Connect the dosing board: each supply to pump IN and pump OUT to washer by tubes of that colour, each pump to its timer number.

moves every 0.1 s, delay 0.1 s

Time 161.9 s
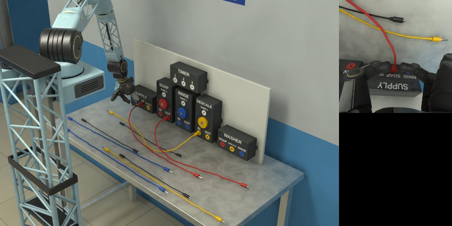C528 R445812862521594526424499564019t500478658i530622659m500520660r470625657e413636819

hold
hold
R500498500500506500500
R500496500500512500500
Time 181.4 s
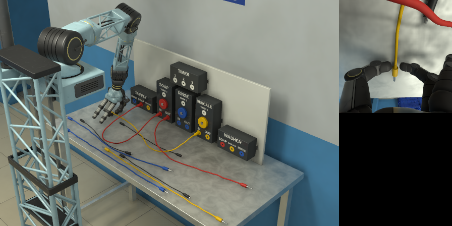C528 R418837876485599504434493425016t500479658i530625657m500518660r470624657e448672812

R499501499t500504500m500495500
Rt500503500m500495500
Rt500503500m500495500
Rt500503501m500495500
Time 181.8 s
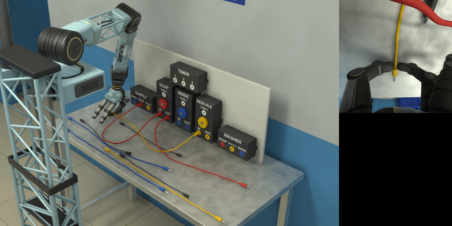C528 R418837876485599504434493425007t500483657i530625657m500513660r470624657e448673812

Rt500499500m500499499
Rt500504498i500497502m500492496r500497502
Rt500508495i500494505m500485491r500493506
R500499499t500512493i500493506m500481488r500492506
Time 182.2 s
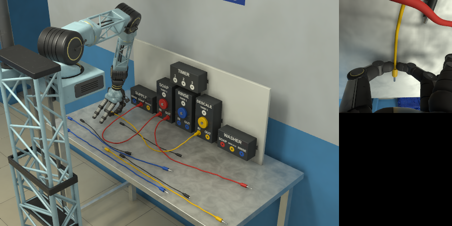C528 R418837876485599504434493425002t500484657i530622659m500510659r470621659e448673812

R500491499i500492506m500482489r500492506
R500481500t500510495i500492506m500485491r500492506
R500476500t500506497i500492506m500490495r500492505
R500478500t500505498i500492505m500492496r500492505
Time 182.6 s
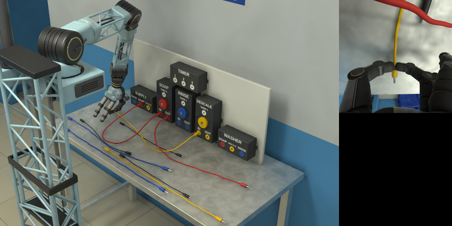C528 R418832875485599504434493425001t500485657i530614666m500509659r470613666e449669812

R500487500i500492505r500492505
Ri500492505r500492505
R500500499t500506497i500492505r500492504
Ri500492504r500492504
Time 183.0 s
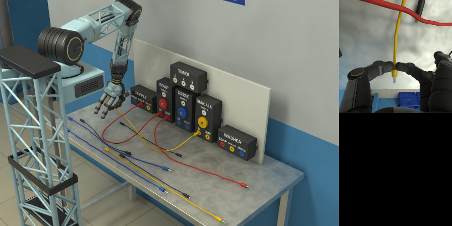C528 R418828876485599504434493425001t500485658i530603673m500509660r470601673e449663812

Ri500495502r500493504
hold
R500499500500501500500t500507496i500498501m500489494r500499501
R500496500500505500500t500510495m500485491
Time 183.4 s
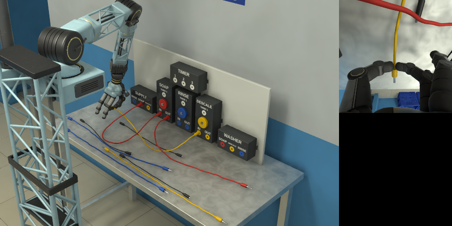C528 R418828875485599504434493425001t500485658i530597675m500509660r470595676e450663811

R500491500500511500500t500511494m500484490
R500485499500517500500t500512494i500499500m500482489
R501480498500521500500t500514492i500499500m500479486r500499500
R507475488500523499500t500516490m500476483
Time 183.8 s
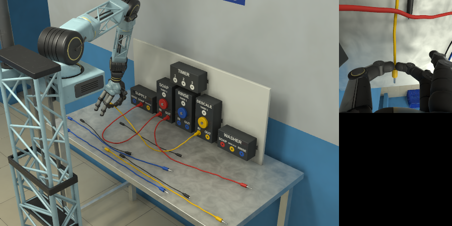C528 R418823875486599507421493439000t500486658i530595676m500509660r470596676e448658812

R515472477499525498500t500517489m500473481
R521475470498526497500
R524483468498527497500t500515491i500503499m500476484r500503499
R523494473498528498500i500505498m500477484r500505498
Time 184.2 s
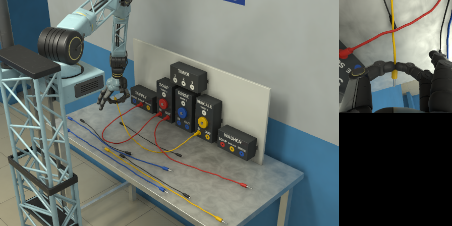C528 R425813866492599511404495472000t500487658i530595676m500509660r470595676e441641813

R522502479498529498500i500506497m500476484r500506497
R521506482498529499500t500516490m500475483
R520506483498529499500m500475482r500503498
R520506482498529498500t500517489m500474481
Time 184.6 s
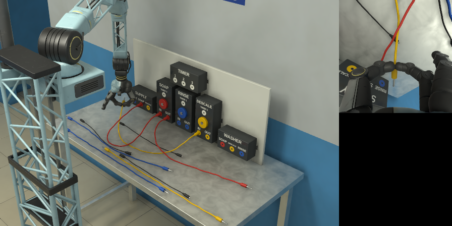C528 R435814857498599511401496515000t500487658i530601673m500508660r470601673e436635814

R520506482498528498500m500473481
R519506483498528498500m500473480
R519505484498526498500t500518488i500499500m500472479r500499501
R519505489499522498500i500499501m500471478
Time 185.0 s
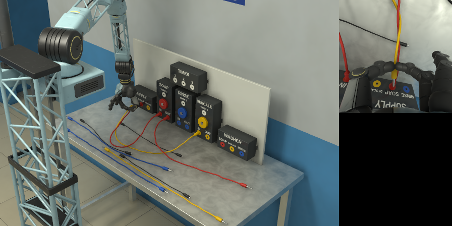C528 R443816850504600508416499555000t500487658i530601673m500508660r470602673e432636815

R518505495499517499500t500519487i500499501r500498501
R518505505499510500500i500498501m500470477r500498501
R518505511t500520486r500498501
R511503509t500519487i500498501r500498501
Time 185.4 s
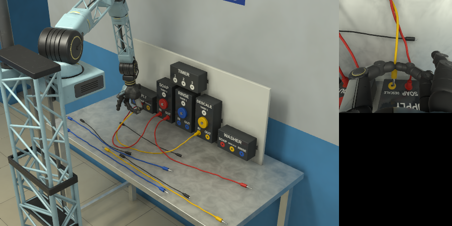C528 R452819850506600505430501571000t500487658i530599674m500508661r470600674e434639815

Rt500516489i500495502m500474481r500494502
R499499500501500499500t500513492i500492504m500478486r500492503
Rt500511493i500494503m500482489
Ri500498501r500498501
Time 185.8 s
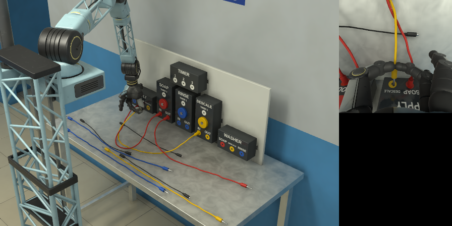C528 R452819851507600506430501571000t500486659i530593677m500509661r470592677e433640816

Rr500501500
Ri500502499
R500500500
R501501501r500501500
R504504502500500501500
R507507503
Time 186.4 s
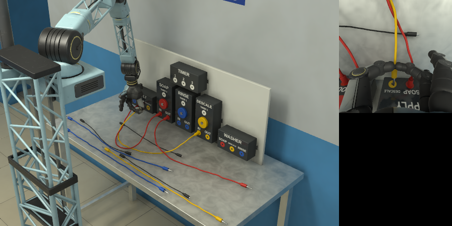C528 R453819851507600506430500571000t500486659i530594677m500509661r470594677e434641815

R508509503
R507509504
R506507505
R506505506
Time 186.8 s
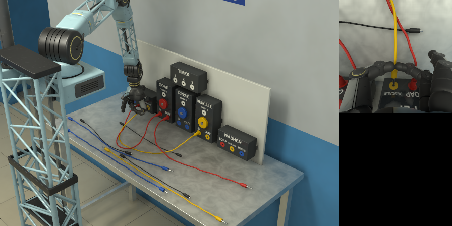C528 R456823853506600506430500571000t500486659i530594677m500509661r470594677e437645815

R506505506
R505505505
R504503505
R504500503t500510494i500501499m500484490r500501499
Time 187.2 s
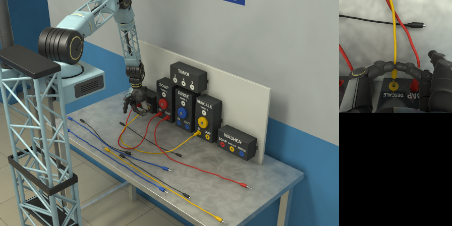C528 R458825855506600506430500571000t500486659i530594677m500509661r470594677e438648815

R502496502501499500500i500503499m500485491r500503499
R502492501502499499500i500504498m500484490r500504498
R502489501502499497500t500509494i500505498m500485491r500505498
R502489501502499497500t500509495i500507497m500486492r500506497
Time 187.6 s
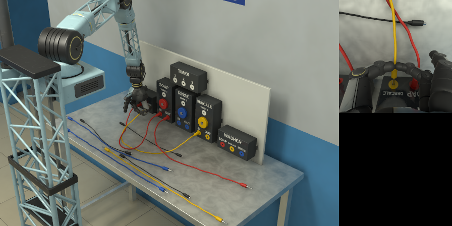C528 R459823855507599507429500570000t500486659i530597675m500509661r470598675e437645815

R501493501502499498500i500508496m500485491r500508496
R501497500t500510494i500507496r500507496
Rt500511493m500484490
Ri500503498m500483489r500503498
